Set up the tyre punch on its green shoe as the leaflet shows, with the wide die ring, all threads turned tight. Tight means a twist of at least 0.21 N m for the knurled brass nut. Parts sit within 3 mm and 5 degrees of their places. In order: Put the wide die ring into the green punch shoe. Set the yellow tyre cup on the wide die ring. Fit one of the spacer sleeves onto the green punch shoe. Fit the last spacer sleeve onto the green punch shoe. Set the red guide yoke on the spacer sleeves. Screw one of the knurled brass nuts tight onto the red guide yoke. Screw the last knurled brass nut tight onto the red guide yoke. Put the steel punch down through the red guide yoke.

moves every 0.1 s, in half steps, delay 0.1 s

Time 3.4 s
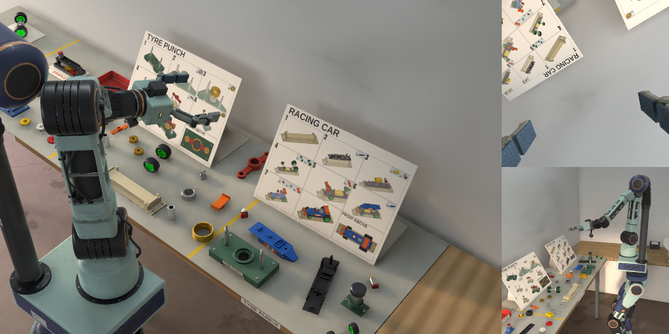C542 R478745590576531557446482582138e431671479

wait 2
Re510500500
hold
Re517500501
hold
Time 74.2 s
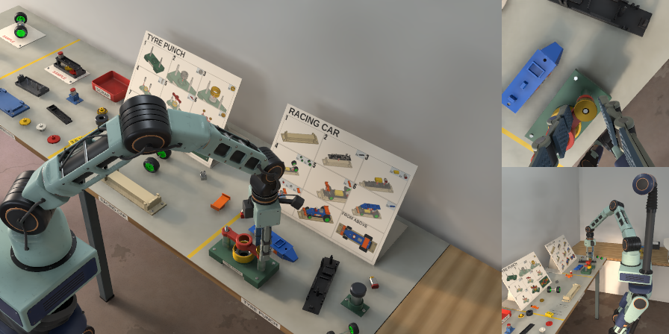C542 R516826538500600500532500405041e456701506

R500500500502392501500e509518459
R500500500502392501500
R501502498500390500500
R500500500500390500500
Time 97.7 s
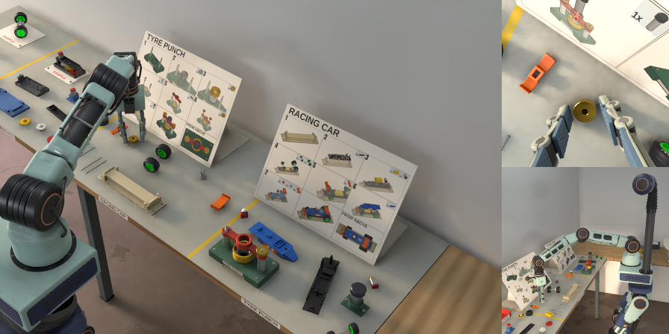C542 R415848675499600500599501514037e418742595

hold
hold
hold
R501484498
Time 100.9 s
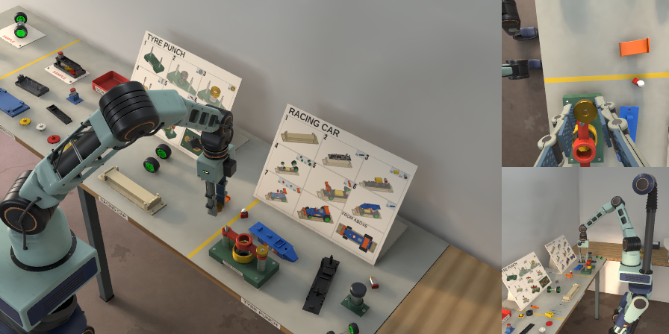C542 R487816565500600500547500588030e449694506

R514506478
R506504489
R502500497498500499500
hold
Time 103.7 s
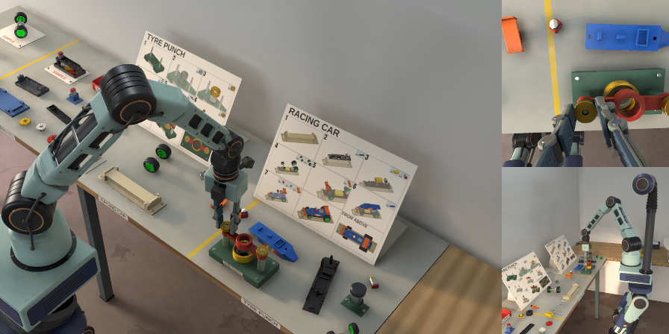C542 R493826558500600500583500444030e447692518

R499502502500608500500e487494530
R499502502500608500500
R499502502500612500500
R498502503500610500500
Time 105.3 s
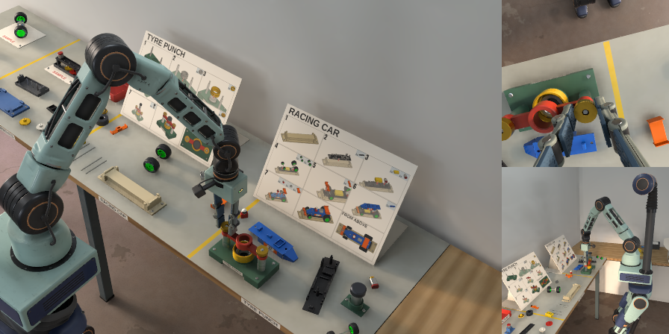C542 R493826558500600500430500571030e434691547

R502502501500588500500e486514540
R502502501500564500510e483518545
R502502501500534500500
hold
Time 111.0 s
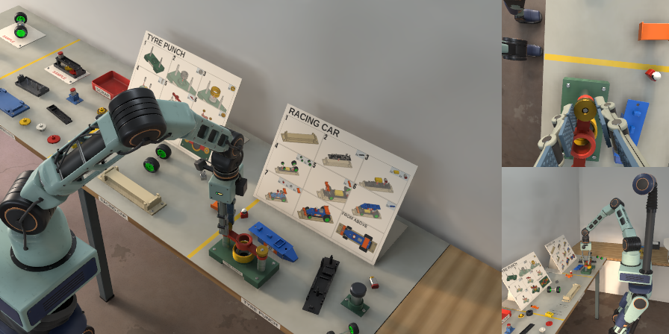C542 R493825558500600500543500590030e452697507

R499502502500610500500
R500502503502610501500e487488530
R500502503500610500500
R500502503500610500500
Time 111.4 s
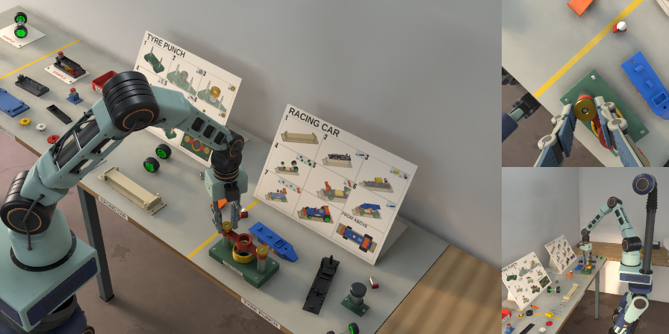C542 R493825558500600500596500528030e449694514

R500502503500608500500
R500502503500608500500
R500502503500610500500
R500502503500610500500
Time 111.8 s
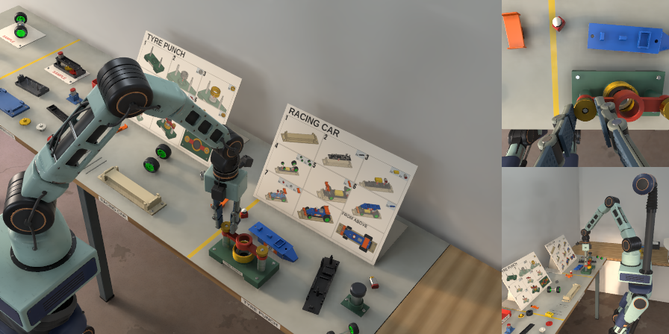C542 R493825558500600500585500448030e445691522

R500502503500610500500e489498527
R500502503500612500500
R500502503502610501500
R500502503500610500500
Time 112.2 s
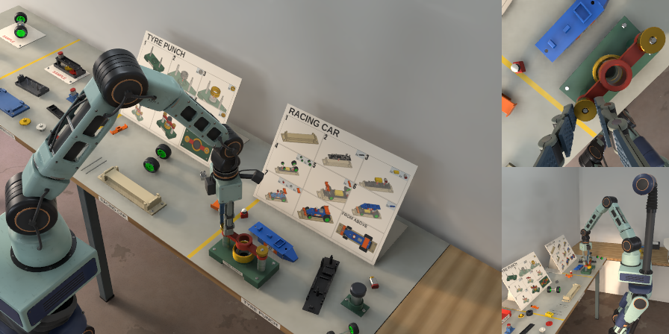C542 R493825558500600500518500402030e442690529

R500502503500610500500
R502502501500610500500
R502502501500608500500
R500502500500608500500
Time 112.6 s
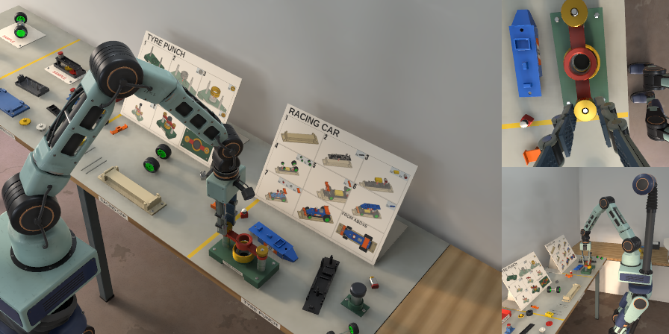C542 R493825558500600500439500420030e439690536

R500502500500610500500
R500502500500610500500
R499502502500610500500
R499502502500610500500
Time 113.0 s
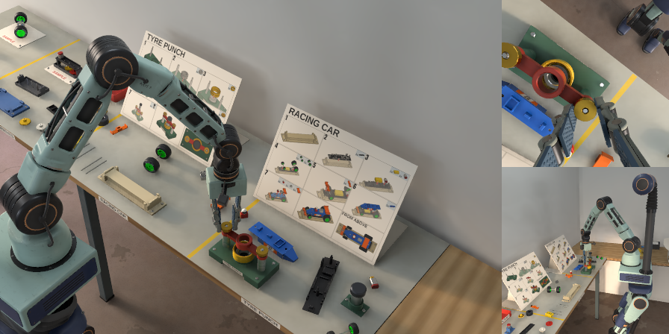C542 R493825558500600500400500491030e435691543

R499502502499610502500e488508531
R499502502499608502500
R499502502500610500500
R499502502500610500500
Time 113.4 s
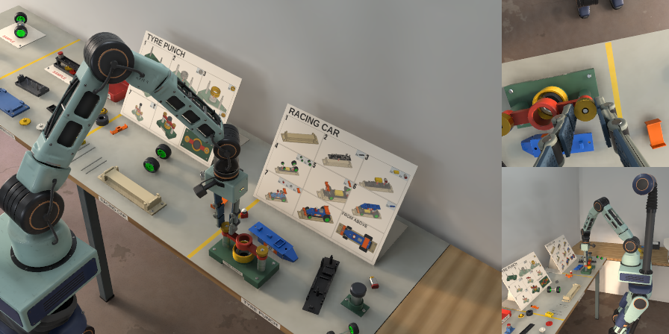C542 R493825558500600500427500568030e432692551

R499504502499604502500
R499504502499574502500e486518540
R499502502500538500511e487516536
R499502502500516500500
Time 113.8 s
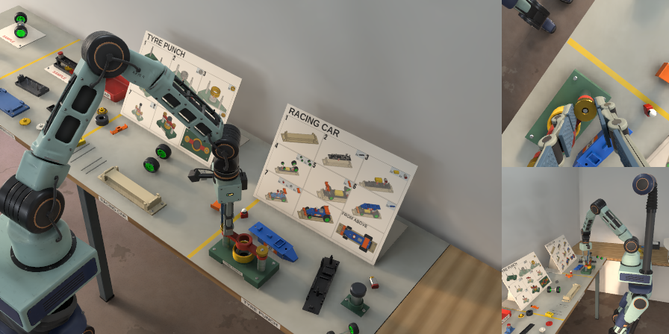C542 R493825558500600500483500599030e429695559

hold
hold
R498500499500492500500
R500502500500454500500
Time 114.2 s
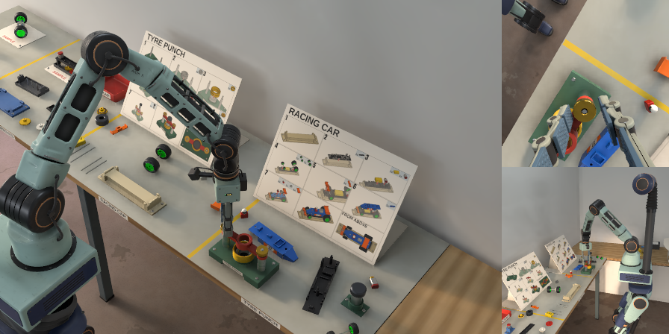C542 R493826558500600500487500599041e428696561

R500500500500412500500
R501500498500392500500
R500498500500390500500
R500500500500390500500
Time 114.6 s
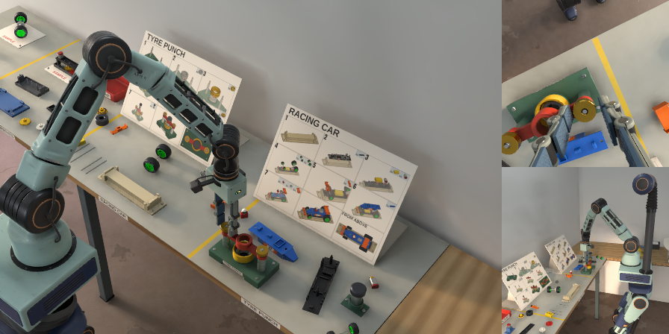C542 R493826558500600500429500571041e430694556

R500500500500390500500
R500500500500390500500
R500500500500390500500
R500500500502390501500
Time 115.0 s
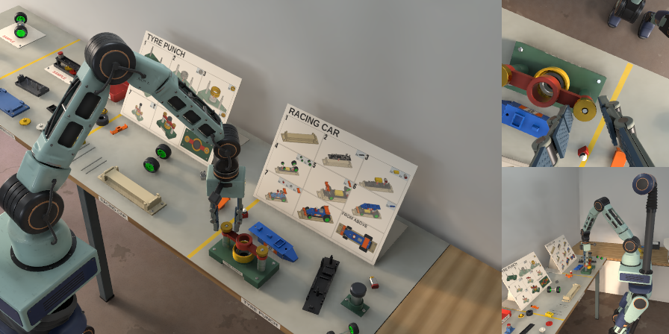C542 R493826558500600499400500495041e433692549

R500500500502390501500
R501498498500392500500
R500498500500392500500
R500500500500390500500
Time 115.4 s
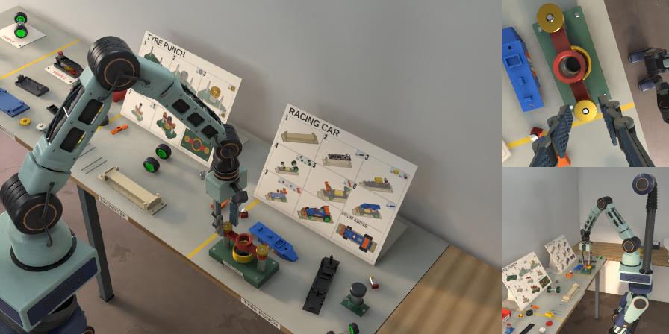C542 R493826558500600499437499423041e436690542

R500500500500390500500
R500500500502392501500
R500500500502392501500e518500458
R500500500500392500500
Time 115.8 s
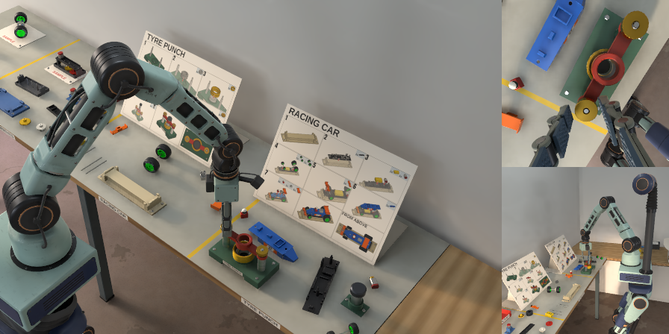C542 R493826558500600500515500401041e439690535

R500500500500390500500
R500500500500390500500
R500502500500392500500
R500500500500390500500
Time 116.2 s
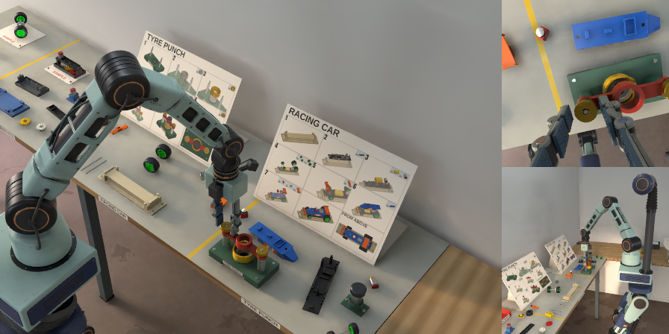C542 R493826558500600500584500445041e443690527

R500500500500390500500
R500500500500390500500
R498500499502390501500
R500500500502392501500
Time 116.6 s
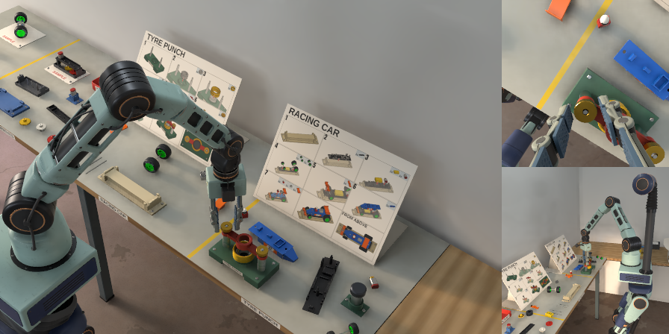C542 R493826558500600500597500526041e446692520

R500500500500392500500e519514459
R500500500500392500500
R500500500501390498500
R500502500501392498500
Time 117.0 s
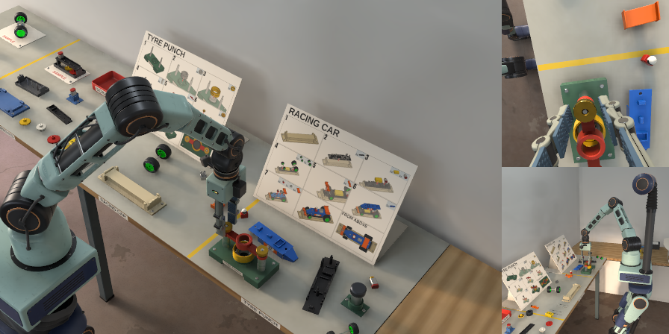C542 R493826558500600500546500589041e450695512

R500500500500390500500
R500500500500390500500
R500500500500392500500
R500500500500392500500
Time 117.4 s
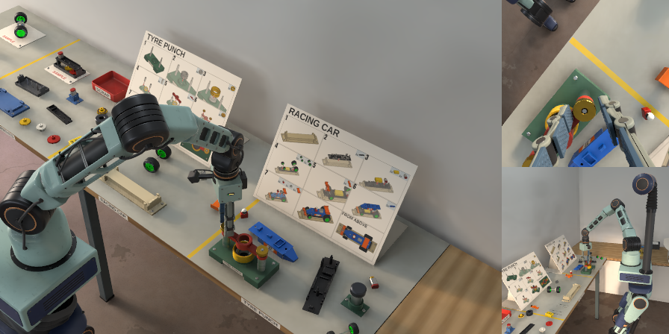C542 R493826558500600500465500594041e454699504

R500500500500398500479
R500500500500432500500e513526470
R500502500500468500500
hold
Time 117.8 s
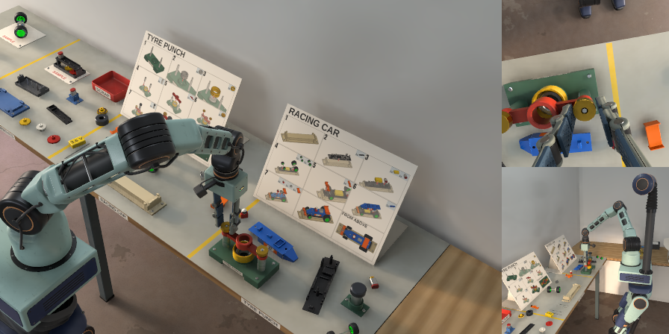C542 R493826558500600500417500556031e457704497

hold
hold
hold
R499502502502546501500
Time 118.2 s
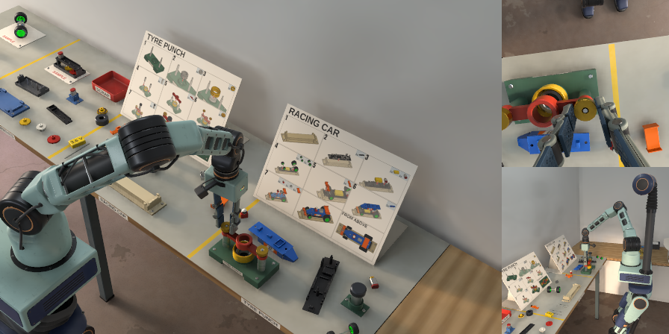C542 R493826558500600500416500554031e457705497

R499502502502594501500e490480523
R499502502500610500500
R499502502500610500500
R499502502502610501500
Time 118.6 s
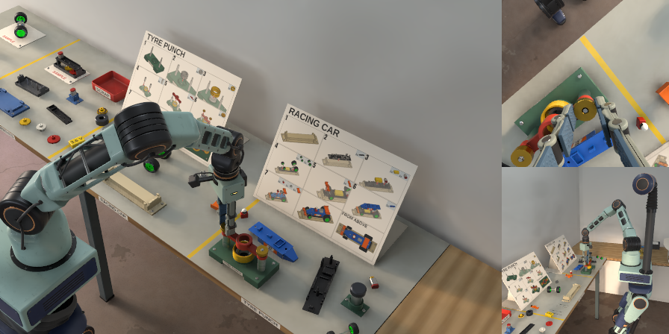C542 R493826558500600500467500594031e455701501

R499502502502610501500
R499502502500610500500
R499502502500610500500
R499502502500610500500
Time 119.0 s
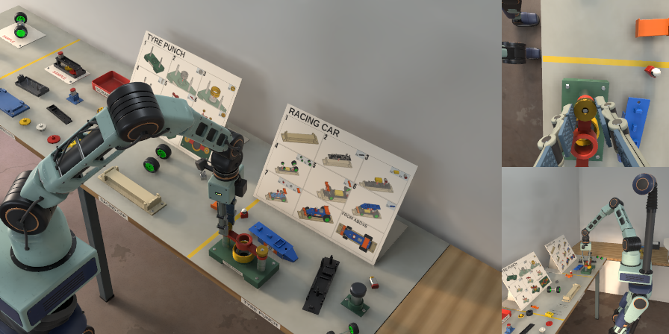C542 R493826558500600500547500588031e451696509

R498502503500612500500e487490533
R499502504502610501500
R500502503502608501500
R500502503500610500500
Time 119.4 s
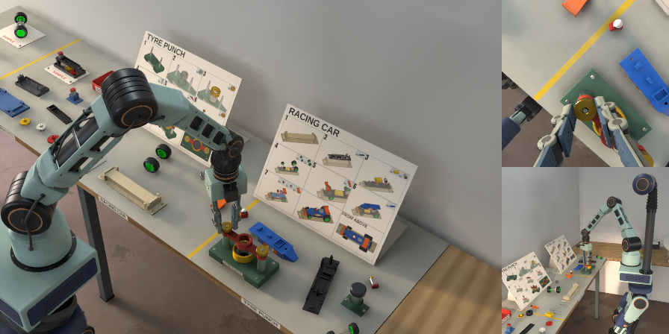C542 R493826558500600500597500524031e448693516

R500502503499612502500
R500502503499608502500
R500502503500610500500
R500502503500610500500
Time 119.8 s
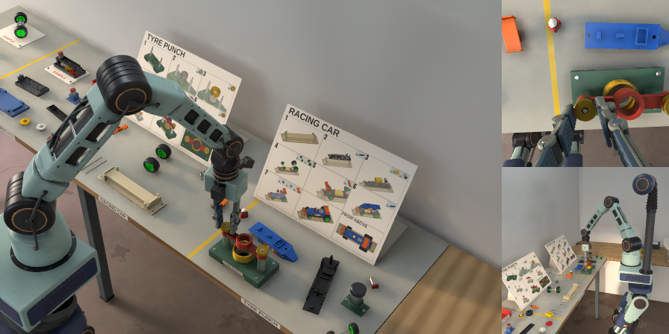C542 R493826558500600500582500443031e444691524

R500502503500608500500
R500502503500610500500
R500502503500612500500
R500502503500610500500
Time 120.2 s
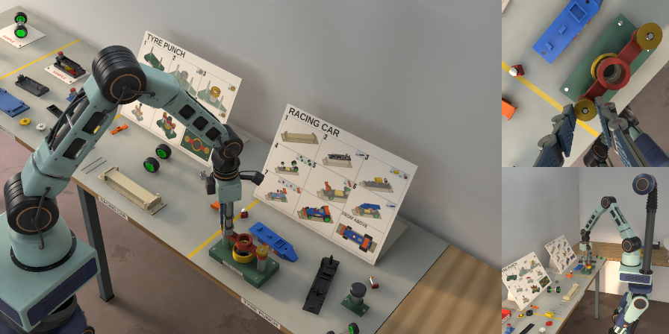C542 R493826558500600500513500401031e441690532

R502502501500608500500
R502502501500608500500
R502502501500610500500
R500502500500610500500e489504527
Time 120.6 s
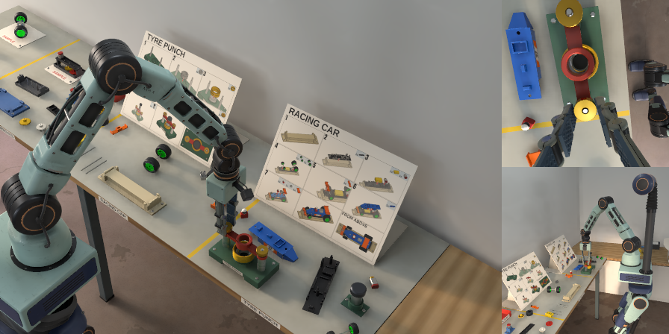C542 R493826558500600500435500424031e438690539

R500502500500610500500
R500502500498610499500
R500502500498610499500
R500502500500610500500
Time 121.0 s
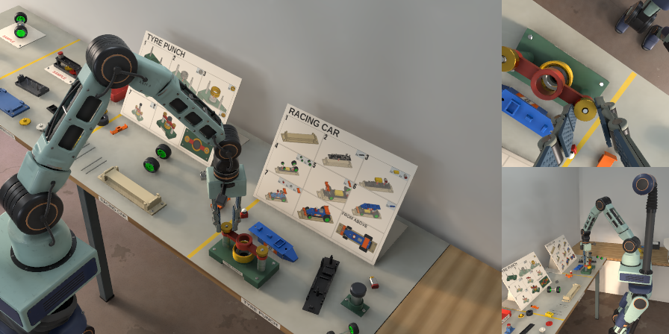C542 R493826558500600500400500496031e435691546

R500502500500610500500
R499504502499610502500
R499504502499610502500
R499504502499610502500e490514533
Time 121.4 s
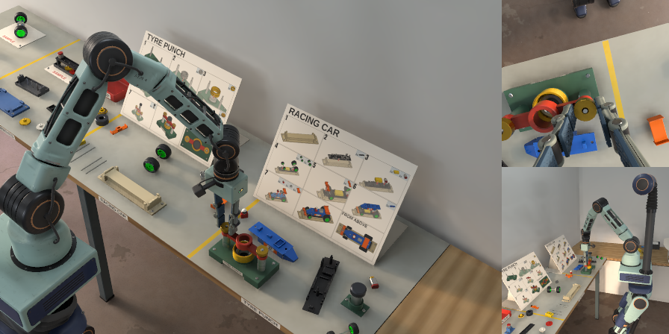C542 R493826558500600500431500572031e431693553

R497504500499602502500e486516537
R499504502500572500500e484520543
R499504502500540500510e487520536
R499504502500516500500
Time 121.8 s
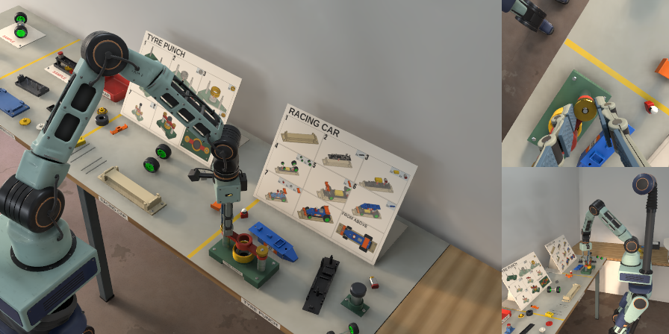C542 R493826558500600500488500599031e428697562

hold
hold
R498500499499492502500
R500500500499454502500
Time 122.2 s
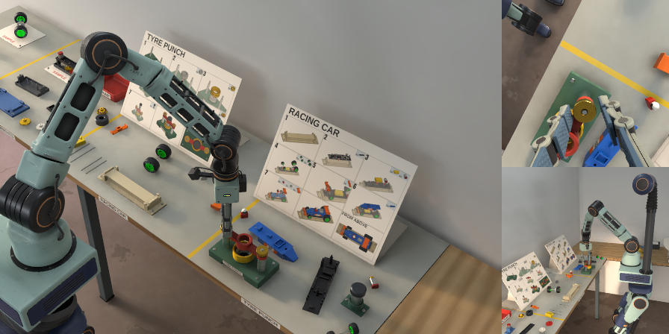C542 R493826558500600500492500600041e427698564

R500500500500412500500
R500498500501394498500
R500498500500390500500
R500500500500390500500
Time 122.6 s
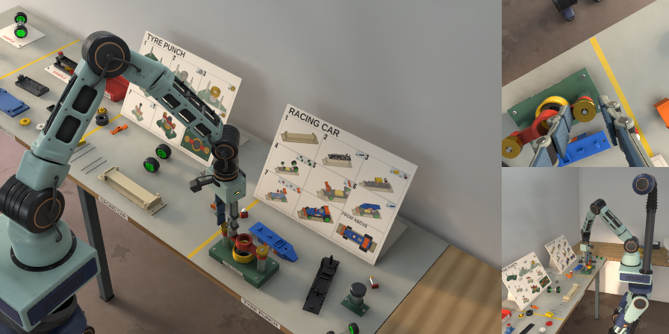C542 R493826558500600500433500574041e429695559

R500500500500390500500
R500500500500392500500
R500500500502392501500
R500500500502390501500
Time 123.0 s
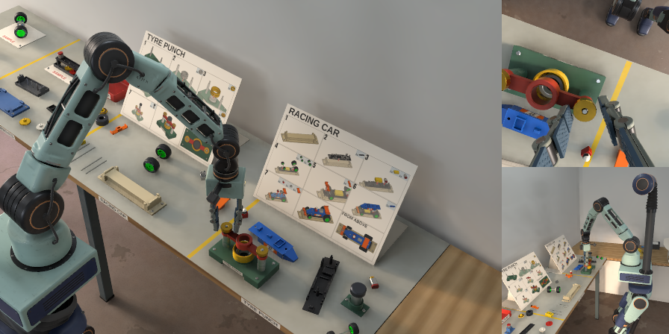C542 R493826558500600499400500500041e432693552

R501498498500390500500
R500500500500390500500
R500500500500390500500
R500500500500390500500
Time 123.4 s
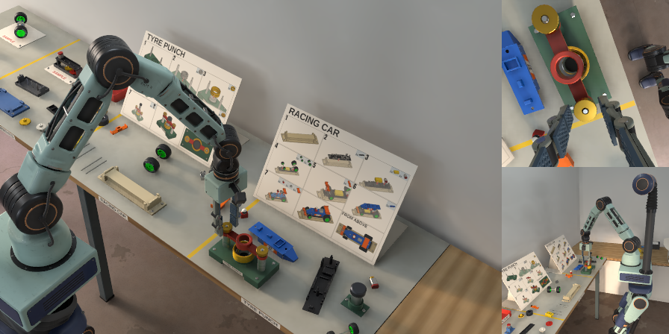C542 R493826558500600499433500426041e436691544

R500500500500390500500
R500500500502392501500
R500500500502392501500
R500500500500390500500
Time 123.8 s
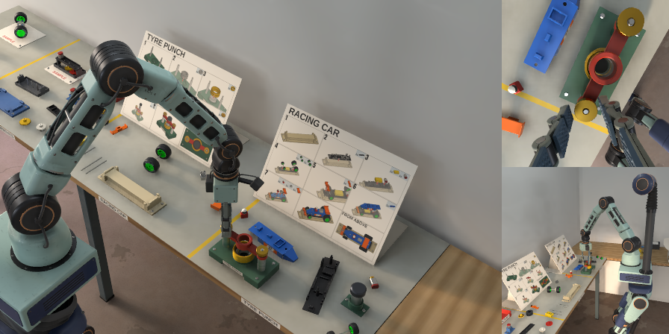C542 R493826558500600500510500400041e439690537

R500500500500390500500
R500500500500392500500
R500500500500390500500
R499500502500390500500e517504460
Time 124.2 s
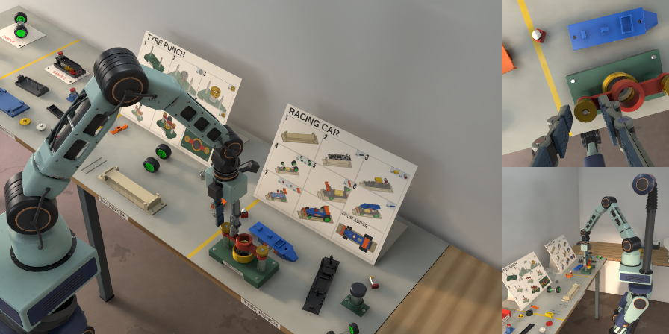C542 R493826558500600500581500441041e442690530

R500500500500390500500
R501500498500392500500
R500500500500390500500
R500500500502392501500
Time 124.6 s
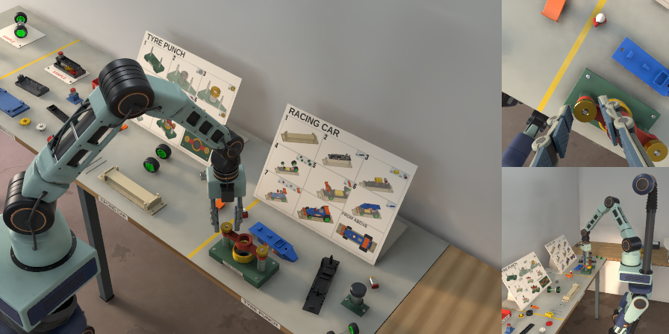C542 R493826558500600500598500520041e445692522

R500500500502392501500
R500500500500392500500
R499502502500390500500
R500500500501392498500
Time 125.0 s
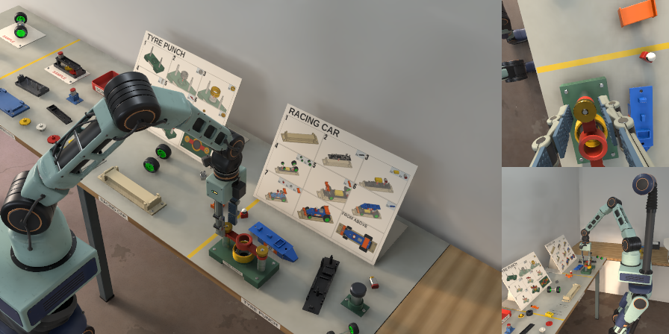C542 R493826558500600500551500586041e449694515

R500500497500392500500
R500500500500390500500
R502500501500390500500
R500500500500390500500
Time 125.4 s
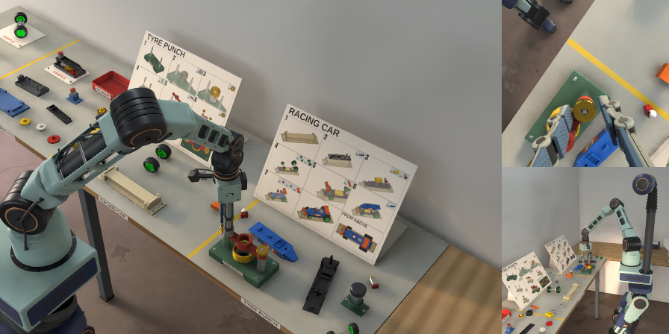C542 R493826558500600500470500595041e453698507

R498500499500398500479e518526461
R500502500502432501500
R500502500502470501500e509516479
R499500502500492500500
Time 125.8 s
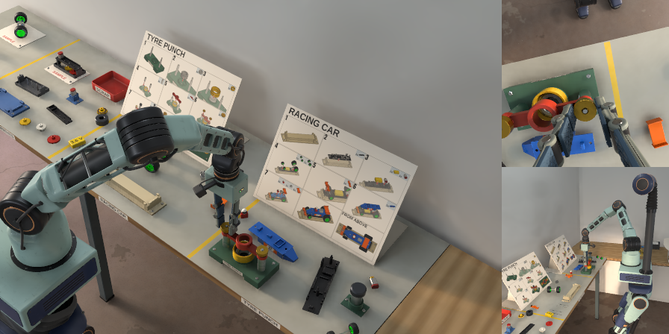C542 R493826558499600500420500560030e456703500

hold
R499500502500500500500
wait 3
R499500502500546500500
R499500502500594500500
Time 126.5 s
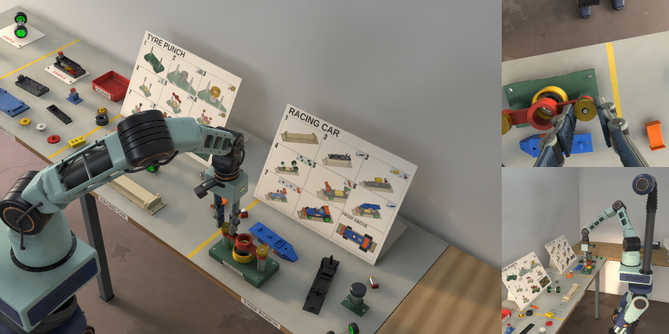C542 R493826558500600500419500559030e457703499

R499500502500610500500
R499500502500610500500
R499500502500610500500
R499500502500608500500e485482532
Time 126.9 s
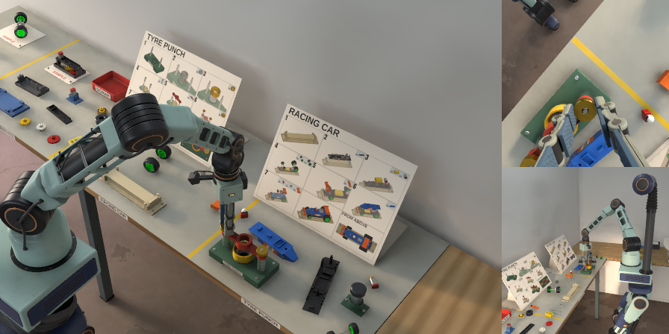C542 R493826558500600500482500598030e453698506

R499500502500610500500
R499500502500612500500
R499500502500612500500
R499500502500610500500
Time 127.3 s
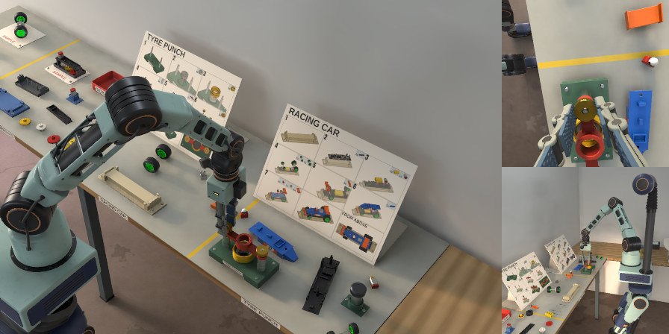C542 R493826558500600500561500579030e449694513

R500500503500610500500
R500502503500608500500
R500502503500608500500
R500502503500612500500
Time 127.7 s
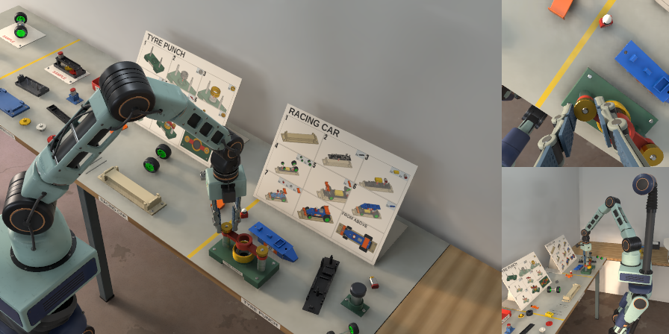C542 R493826558500600500600500509030e446692521

R500502503500610500500
R500502503500610500500
R500502503502610501500
R500502503502608501500e490500525
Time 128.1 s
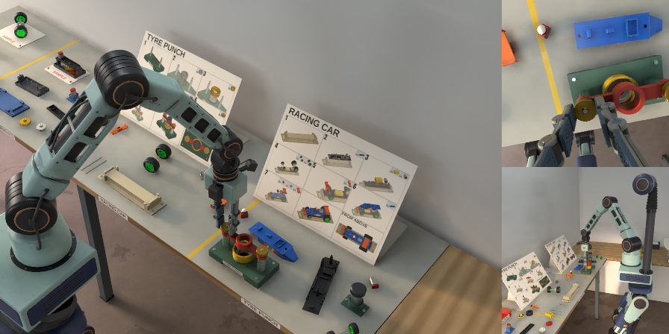C542 R493826558501600500573499431030e442690529

R500502503500610500500
R500502503500610500500
R500502503502610501500
R502502501502608501500
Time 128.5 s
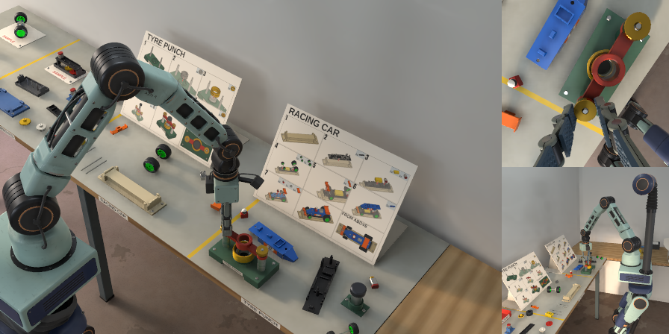C542 R493826558500600500498500400030e439690536

R502502501500608500500
R502502501500610500500
R500502500500610500500
R500502500500610500500
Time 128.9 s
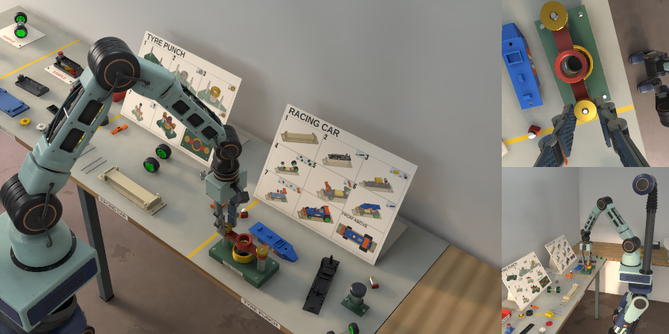C542 R493826558500600500425500434030e436691543

R499502502500612500500
R499502502499610502500e488508531
R499502502499610502500
R500502500500612500500
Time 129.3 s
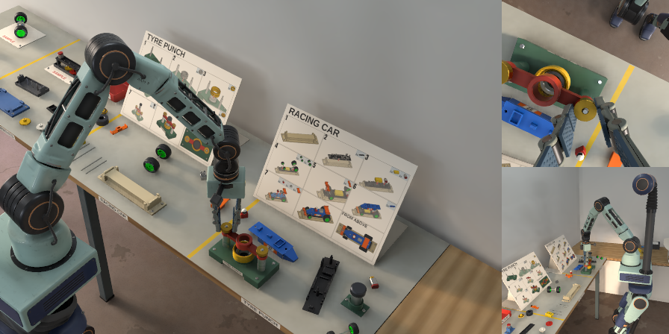C542 R493826558500600500401500511030e433692550

R498502499500614500500
R498502499499612502500
R497502500499610502500
R497502500500602500500
